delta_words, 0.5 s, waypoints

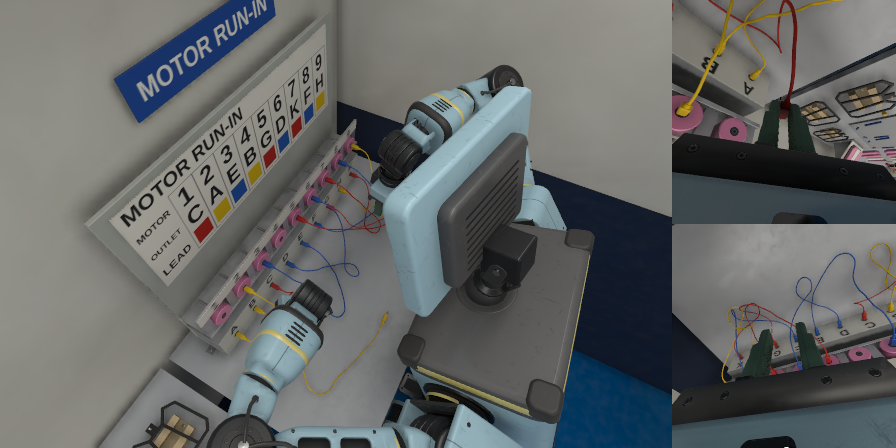R 117 767 581, -8 99 6, -61 0 -79, 30. L -159 904 284, -49 87 -8, 13 -1 -99, 12. Base. Camera 1910, 0 83 57, 100 1 0

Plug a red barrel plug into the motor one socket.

R up 1 tipaway 0 L left 83 down 4 away 32 tipaway 1 cw 37 close 12 B500500500
